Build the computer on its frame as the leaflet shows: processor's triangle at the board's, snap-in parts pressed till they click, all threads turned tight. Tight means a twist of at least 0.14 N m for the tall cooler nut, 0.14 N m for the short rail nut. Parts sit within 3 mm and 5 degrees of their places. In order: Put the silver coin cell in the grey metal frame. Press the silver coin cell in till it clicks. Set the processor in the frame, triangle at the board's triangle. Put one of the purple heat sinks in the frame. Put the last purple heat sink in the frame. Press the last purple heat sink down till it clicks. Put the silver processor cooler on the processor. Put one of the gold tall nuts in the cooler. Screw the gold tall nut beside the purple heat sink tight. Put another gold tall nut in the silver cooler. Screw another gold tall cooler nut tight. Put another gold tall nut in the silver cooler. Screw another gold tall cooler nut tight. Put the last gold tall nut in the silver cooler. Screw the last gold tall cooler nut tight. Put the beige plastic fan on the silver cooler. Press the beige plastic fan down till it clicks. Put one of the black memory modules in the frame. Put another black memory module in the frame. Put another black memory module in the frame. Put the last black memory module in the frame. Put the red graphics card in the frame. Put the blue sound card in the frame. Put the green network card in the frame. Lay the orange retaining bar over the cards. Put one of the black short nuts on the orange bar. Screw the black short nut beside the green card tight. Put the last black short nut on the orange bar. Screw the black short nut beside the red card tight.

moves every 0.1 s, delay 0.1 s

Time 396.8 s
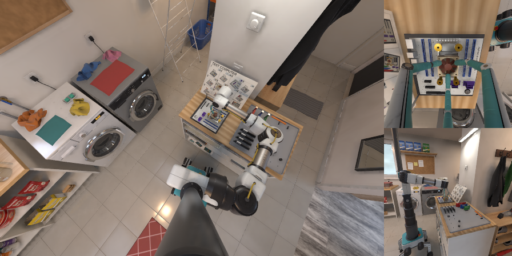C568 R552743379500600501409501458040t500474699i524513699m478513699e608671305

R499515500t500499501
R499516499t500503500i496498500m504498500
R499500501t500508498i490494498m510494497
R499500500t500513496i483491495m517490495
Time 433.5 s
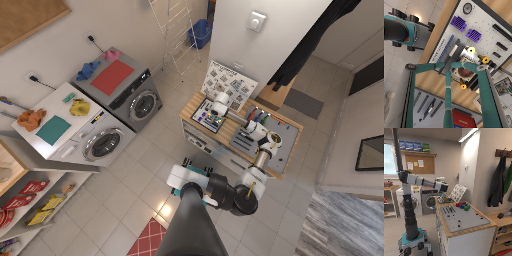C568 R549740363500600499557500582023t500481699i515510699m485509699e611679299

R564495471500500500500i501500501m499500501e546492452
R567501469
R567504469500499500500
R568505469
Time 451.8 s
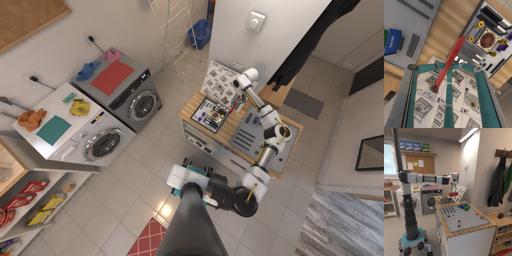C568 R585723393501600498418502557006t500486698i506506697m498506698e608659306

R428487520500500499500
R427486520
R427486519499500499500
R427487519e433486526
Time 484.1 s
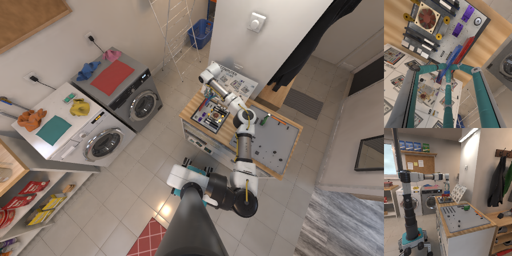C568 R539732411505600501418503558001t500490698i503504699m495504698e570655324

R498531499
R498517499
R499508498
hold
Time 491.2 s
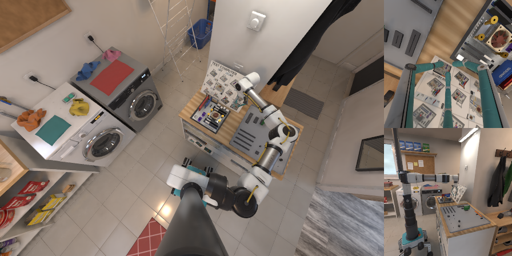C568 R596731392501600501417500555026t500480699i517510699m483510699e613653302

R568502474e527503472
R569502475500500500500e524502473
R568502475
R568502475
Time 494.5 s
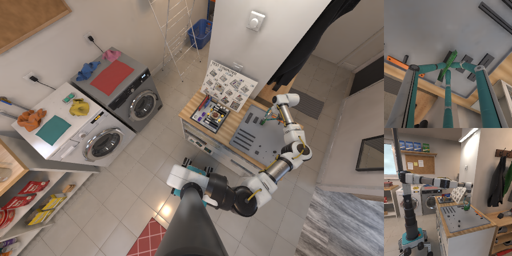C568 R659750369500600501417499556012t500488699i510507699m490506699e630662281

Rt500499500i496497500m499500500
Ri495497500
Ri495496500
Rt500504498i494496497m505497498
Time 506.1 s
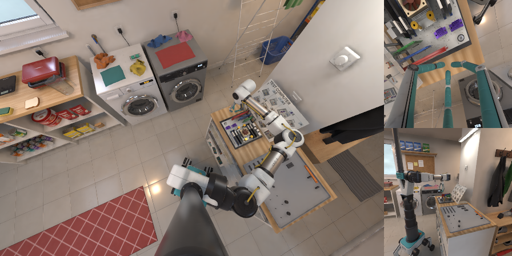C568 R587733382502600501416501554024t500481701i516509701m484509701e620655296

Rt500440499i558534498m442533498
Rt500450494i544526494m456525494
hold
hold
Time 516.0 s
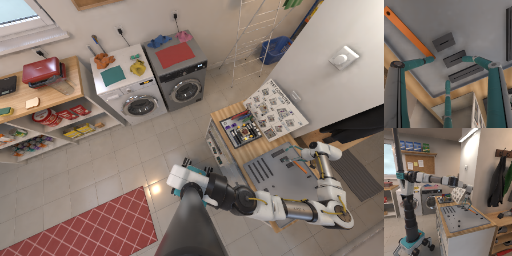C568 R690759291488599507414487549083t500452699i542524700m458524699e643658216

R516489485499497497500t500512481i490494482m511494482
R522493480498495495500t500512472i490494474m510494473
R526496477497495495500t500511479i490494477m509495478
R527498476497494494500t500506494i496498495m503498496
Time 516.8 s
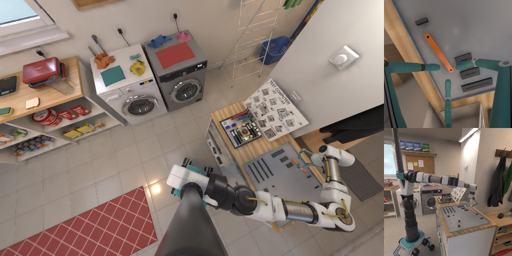C568 R705755278496600502408496540041t500473668i523513670m477513670e643658215

R510498489499497497500t500503499i495497498m505497498
R506498493t500508496i489493495m511494495
Rt500502499i498499499m501499499
Rt500498502i503502502m497502502
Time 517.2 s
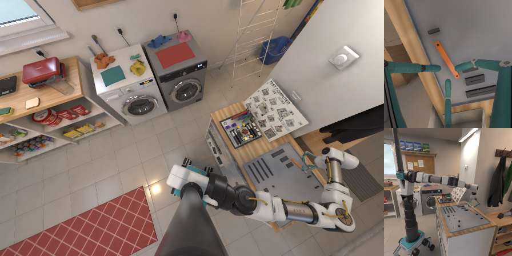C568 R710755274499600500407499537030t500477666i518511665m482510665e642658214

hold
hold
hold
R498505499
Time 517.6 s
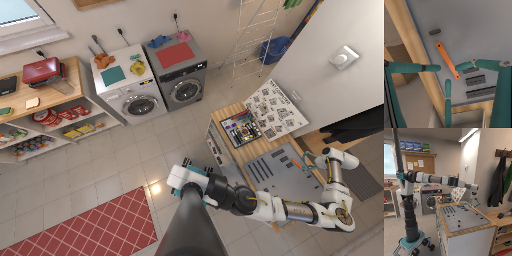C568 R711755274500600500407500537036t500475668i521512667m479512667e642658215

R498511500
R498518500
R498520500
R498518499
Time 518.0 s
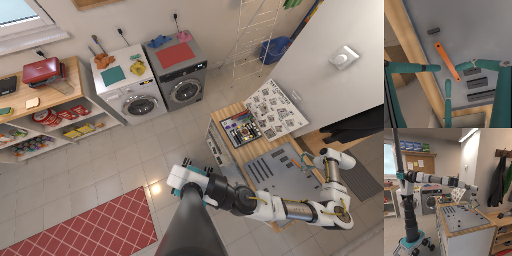C568 R711760274500600500407500536036t500475668i521512667m479512667e643659216

R498514499
R498507499
R498503499
hold
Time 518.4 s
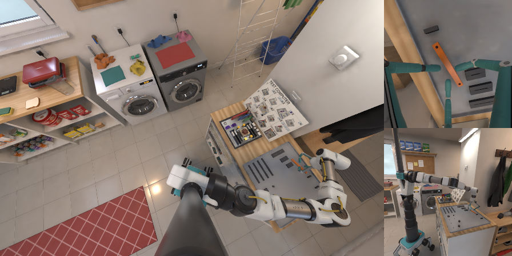C568 R711765274500600500407500537036t500475668i521512667m479512667e643661218

hold
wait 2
R499500499
R499502498
R500504498
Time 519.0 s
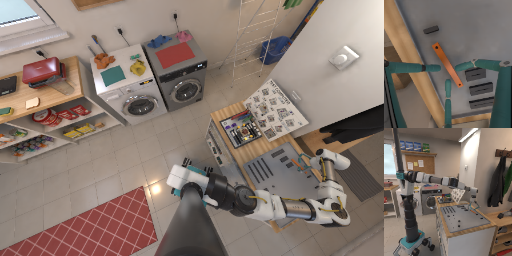C568 R711766274500600500407500537036t500475668i521512667m479512667e643661218

R499505498
R499505499
R498505499
R498505500
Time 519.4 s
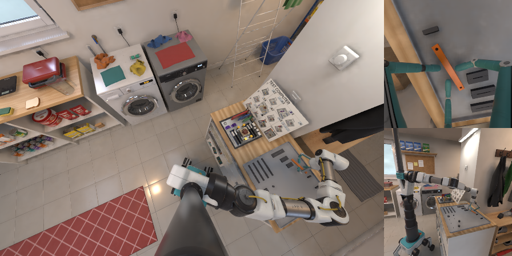C568 R711768273500600500407500537036t500475668i521512667m479512667e643662218

R498505499
R498505499
R498505499
R498498499
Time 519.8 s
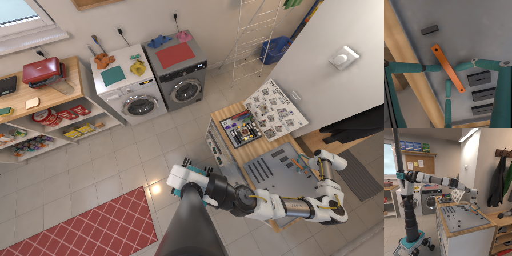C568 R712770273500600500407500537035t500476667i521512667m479512667e643663219

hold
R498497500
R498498500
hold
hold
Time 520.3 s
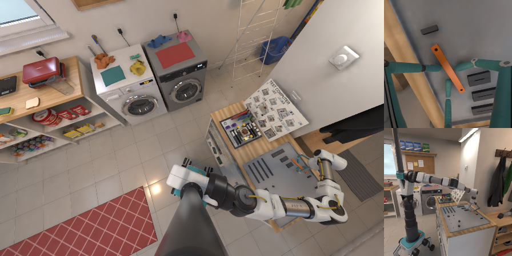C568 R711770274500600500407500537036t500476667i521512667m479512667e643663219

hold
Rt500505500i496497500m504497500
hold
Rt500505500i496498500m504497500
Rt500505500i496498500m504498500
Rt500505500i496498500m504498500
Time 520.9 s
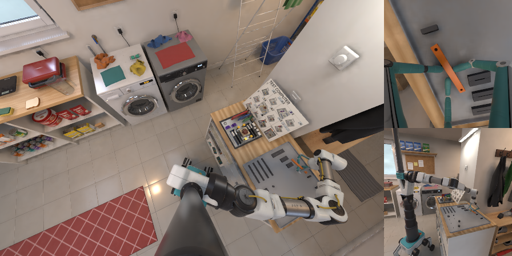C568 R711770274500600500407500537025t500482667i517510667m484509667e643663219

Rt500505500i499500500m504498500
Rt500505500m504498500
Rt500505500m504498500
R498499500t500505500i500499500m504498500
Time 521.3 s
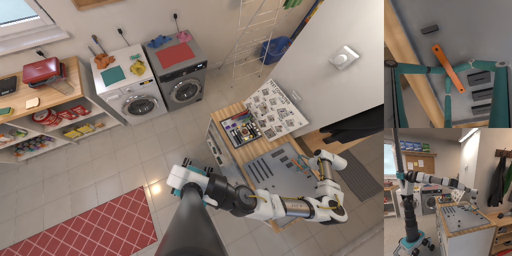C568 R711770274500600500407500537017t500488668i517510668m488506668e643663219

Rt500505500m505498500
Rt500505500m505498500
R498500499t500505500i499499499m505498500
Rt500505500m505498500
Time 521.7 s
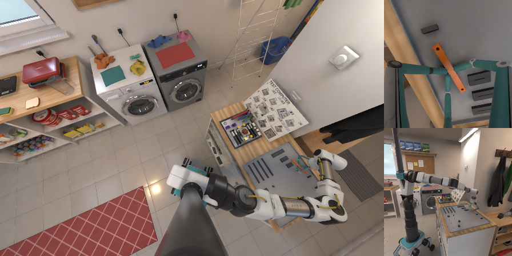C568 R712770274500600500407500537012t500493668i519511669m493504668e643663220

Rt500501499m501500499
R497499499t500503497i493496497m505498496
Rt500507495i489493494m508495494
R498499499t500509494i487492493m510495493
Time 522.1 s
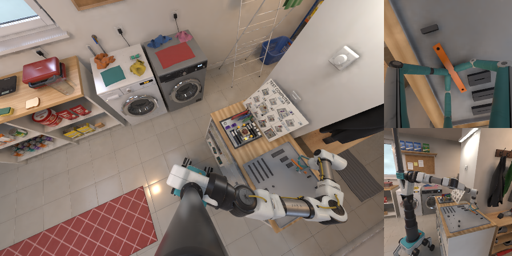C568 R711770274500600500407500537009t500495667i519511668m494503667e643663220

Rt500508495
hold
hold
hold
hold
R498500499
hold
R498499499
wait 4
R498486500
R495473502
R483463512500501500500
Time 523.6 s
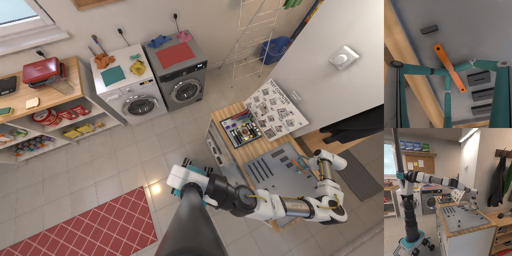C568 R711769273500600500407500537008t500495666i518511667m495502666e643662219

R468462523500502500500
R454467535500503500500
R445473543500504500500
R440478546500504501500
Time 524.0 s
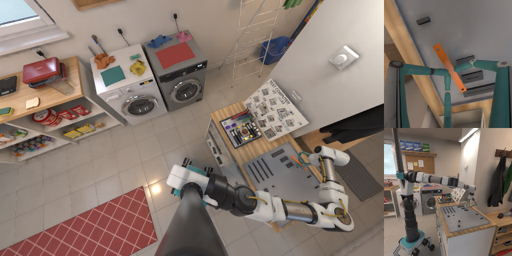C568 R703757281500600500408500538008t500495666i518511667m495502666e642659214

R439481548500504501500
R438481548500503501500
R438482547499503501500
R439481548499504501500e503501526
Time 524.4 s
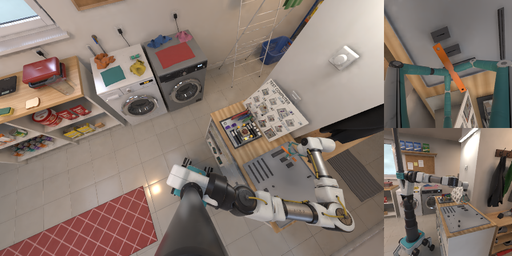C568 R682751297500600500410500543008t500495666i518511667m495502666e643658216

R440481549500504501500e503501532
R444480552500504501500e502502537
R448481555500504501500e501502545
R454480560500504501500e499503553
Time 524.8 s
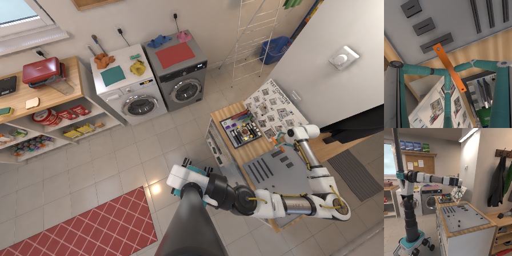C568 R662745315499600500412500547008t500496666i518511667m495502666e644659226

R459480564500504501500
R464479567500504501500
R466479568500504500500
R468479568500504500500
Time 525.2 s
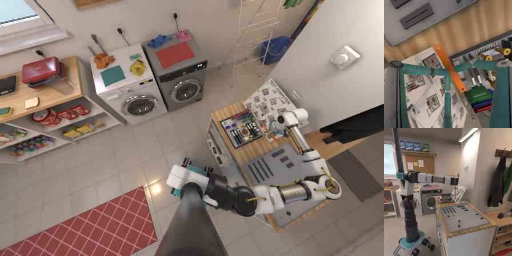C568 R648737337498600499414499551008t500496666i518511667m495502666e643659246

R468479569500504500500
R469480568500504500500
R470482566500504500500
R474490558
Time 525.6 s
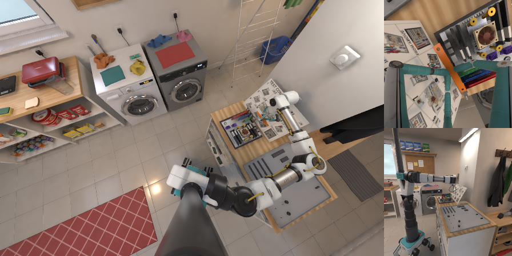C568 R638731361498600498417499555008t500496666i518511667m495502666e636659270

R478500547500503499500e468498548
R486511529
R493517513
R498515502
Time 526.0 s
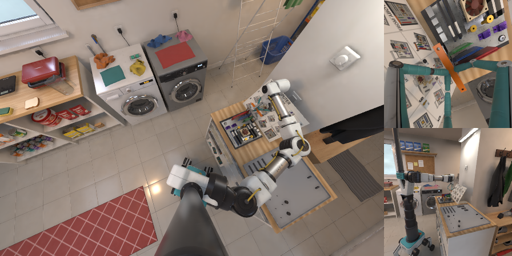C568 R631731379498600498419500558008t500496666i518511667m495502666e626658287

R499508499
R499501499501500500500
hold
hold
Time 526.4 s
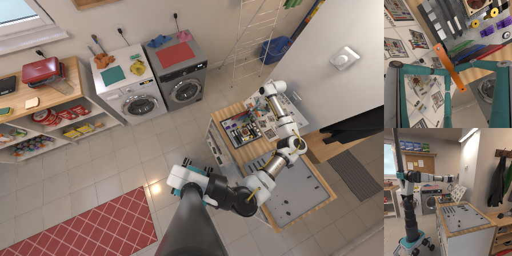C568 R630735380498600498419499559008t500496666i518511667m495502666e625661288

hold
hold
R499499498
hold
hold
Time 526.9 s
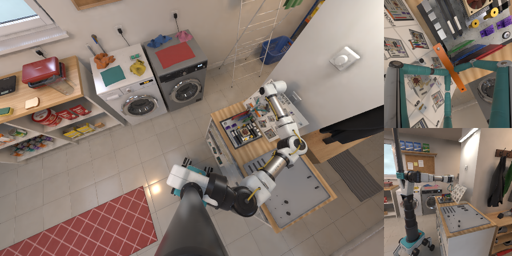C568 R630735380498600499419499559008t500496666i518511667m495502666e625661288

R499498499
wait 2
R499502500
R500507501
R501511501
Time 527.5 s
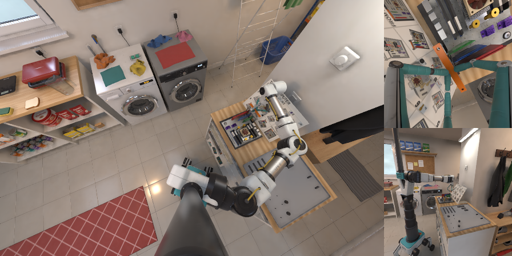C568 R631736380498600499419499559008t500496666i518511667m495502666e625661288

R501512501
R500511500
R499509499
R498505499
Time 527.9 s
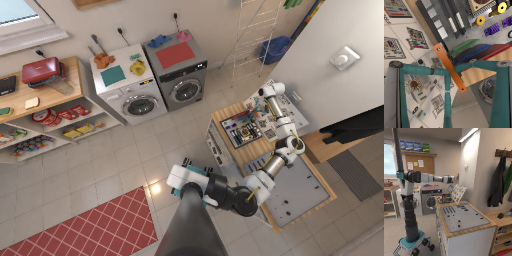C568 R631740380498600499419499559008t500496666i518511667m495502666e624663289

hold
R498499499
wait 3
R499500499501501501500
R499501499502501501500
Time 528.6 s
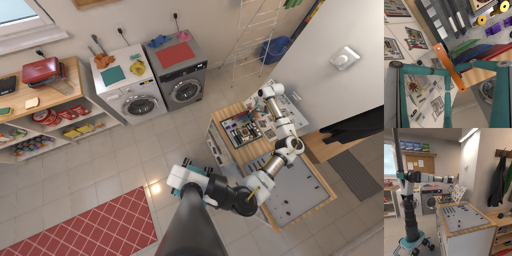C568 R631742380498600499419499559008t500496666i518511667m495502666e624664289

R499503499502500501500
R499504499
R498505499
R498505499
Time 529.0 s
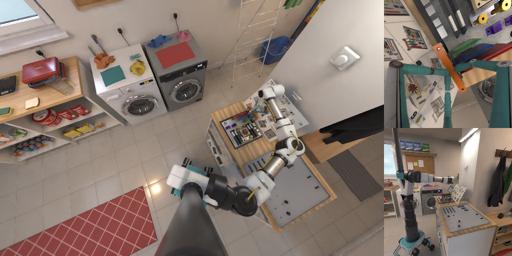C568 R631743380497600501419497559008t500496666i518511667m495502666e625665288

R498504499
R499504499
R499504499
R499504499
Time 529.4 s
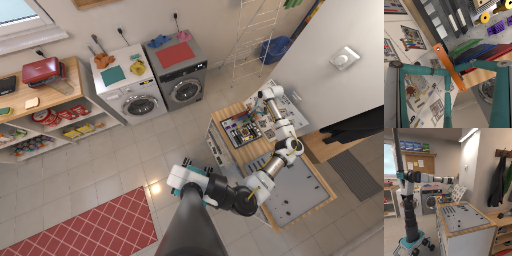C568 R631745380497600500419497559008t500496666i518511667m495502666e625666288

R498502499
hold
hold
Rt500504498i494496498m505498498
Rt500500501i499500500m501500500
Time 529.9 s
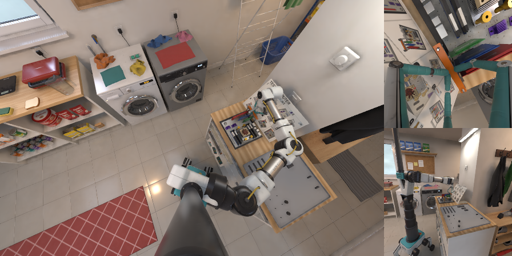C568 R631746380497600501419497559008t500496666i518511667m495502666e625666288

Rt500499500i501500500m499500500
Rt500498500i501501500m499501500
Rt500498500i501501500m498501500
Rt500497500i502501500m498501500
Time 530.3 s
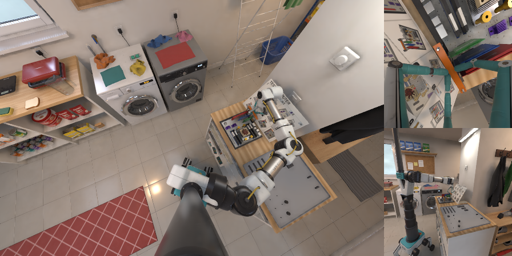C568 R631746380497600501419497559012t500494667i520512668m493503667e625666288

Rt500487500i508504502m490506500
Rt500480500i511506516m486509500
Rt500486500i508504514m488508500
Rt500494501i502501505
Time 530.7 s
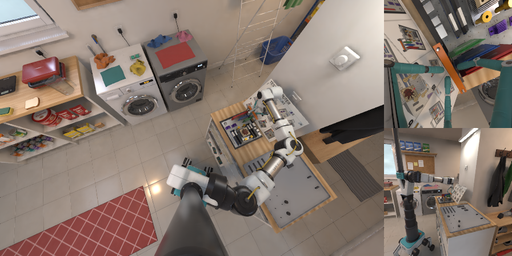C568 R631747380497600501419497559036t500479667i528517674m483509667e625666288

Ri498499495
R499499500
R499497500i498499494
R499494499i497498492
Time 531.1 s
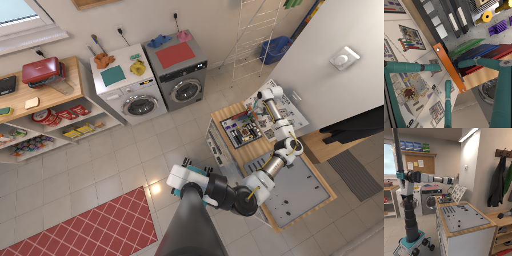C568 R631747380497600501419497559045t500473668i529517676m477513667e625666288

R499490499i497498492
R499489499i497498496
R496490501t500505500i497498499m504498501
R491494505500500499500i495497500
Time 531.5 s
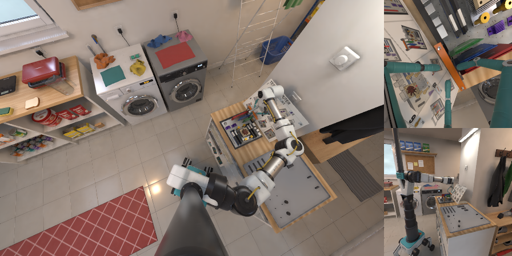C568 R632744380497600501419497559041t500473668i525514668m477513667e625666288

R487497508500500498500t500505500i495497500m504498500
R485498510499500497500t500505500i495497500m505497500e489497514
R488499508t500505500i495497500
R492498505500500498500t500505500i495497500m504497500
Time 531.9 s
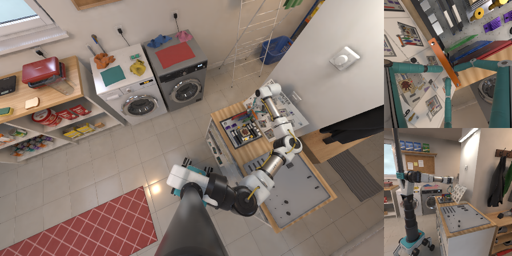C568 R628743383499600500419499559026t500481668i518511668m484509668e623665290

Rt500505500i495497500m505497500
Rt500505500i495497500
Rt500505500i495497500m505498500
Rt500504500i495497500m504498500
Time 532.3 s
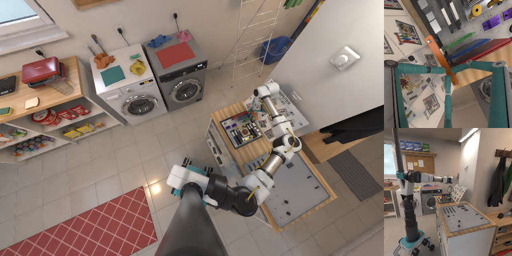C568 R627743384500600500419500559012t500488668i512507668m489506668e622664292

Rt500501499i498499499m502499499
Rt500505497i495497497m505497497
R498499499t500501500i499499500m501499500
R498501499
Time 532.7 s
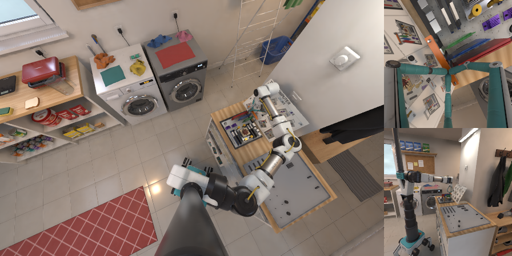C568 R627743384500600500419500559001t500493666i506504666m494504666e622664291

R498502499
R498503499
R499503499
R499503499
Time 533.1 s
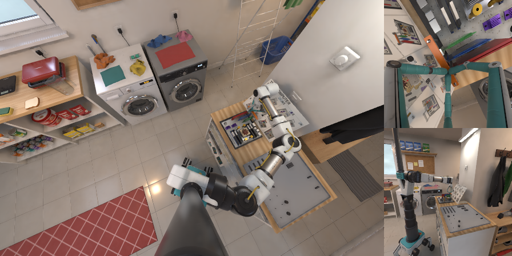C568 R627744384500600500419500559003t500492667i507504667m493504667e622665291

R499504499
R498505499
R498506499t500499501
R498507499m499501501
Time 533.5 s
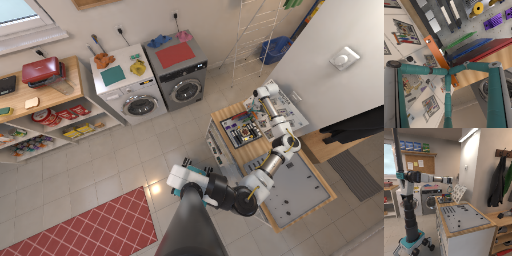C568 R628745385500600501419500559002t500493666i507504667m493504667e622665292

R498508499t500498502i500501501
R498509499
R498509498t500498503
Rm498501501
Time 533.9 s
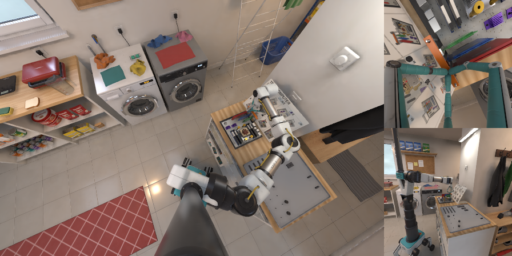C568 R628745385500600501419500559002t500493666i507504667m493504667e622666293

Rt500497504
hold
Ri501500502m498500502
Rt500496505
R498502498t500491505i505503502m494503502
R498489498t500490505i506503502
R503478489t500489505i506503502m494503502
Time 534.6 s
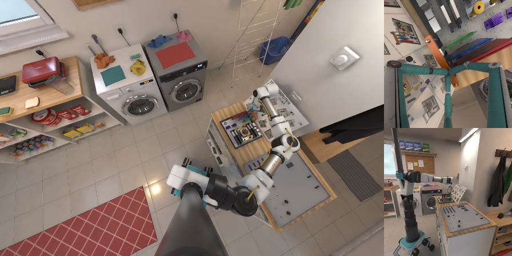C568 R628745385500600501419500559004t500493666i508505667m492504667e622666293

R511469473t500493503i501501500m499501500
R519471454t500502498i499499499m502499499
R526481439t500505497i498499499e538491444
R530491432e536495438
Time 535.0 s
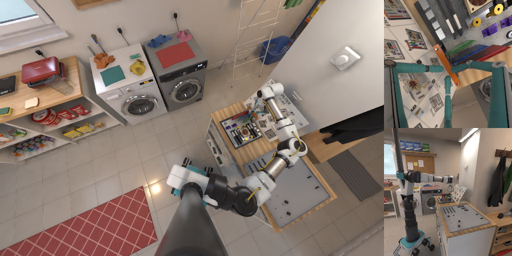C568 R631737377501600501419500559018t500483670i512507668m487507668e629662283

R531496431t500502499e531496436
R528498436e524498441
R524498443e518498448
R519499454e512498458
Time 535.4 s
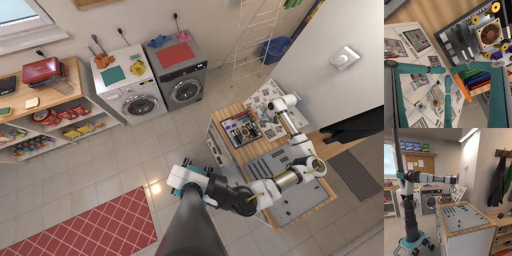C568 R641736354500600501419500559013t500487668i511506668m489506668e639661261

R514499464e508498467
R509499476e505497479
R504499487
hold
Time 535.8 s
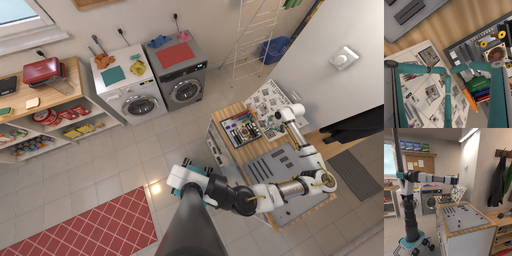C568 R647736341500600501419500559013t500487668i511506668m489506668e643660248

hold
hold
B500501499
B503506492
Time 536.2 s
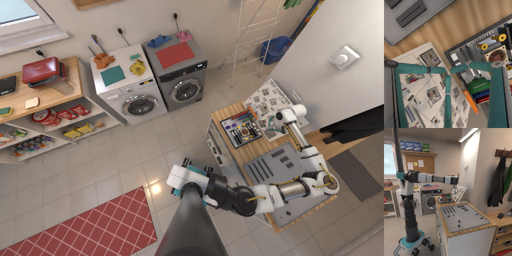C568 R647735339500600500419500559013t500487668i511506668m489506668e643659247

B510516478
R497498500 B517528462
B523539448
B527546438
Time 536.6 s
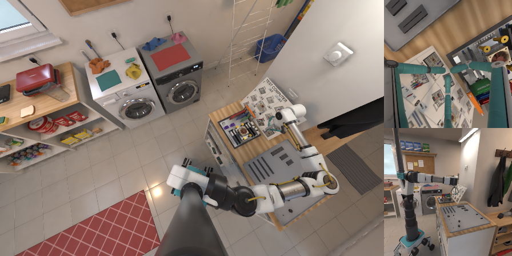C568 R645736340500600500419499559013t500487668i511506668m489506668e639659249

B530550432
B531551430
B531549431
B529544436
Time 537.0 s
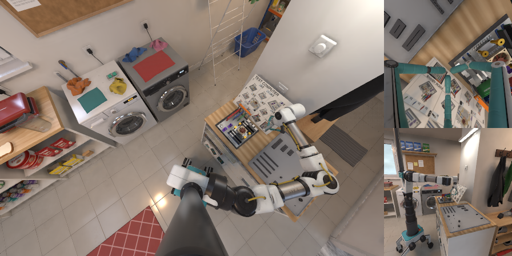C568 R646735340500600500419500559013t500487668i511506668m489506668e642659248

B524538446
B518529459
B511518474
B504507489
